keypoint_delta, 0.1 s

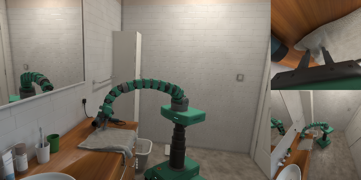R -253 583 1321, -18 90 -40, 92 1 -40, 40. Camera 799, 1 20 98, 100 -3 0

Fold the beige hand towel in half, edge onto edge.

R503480497499499502498499500
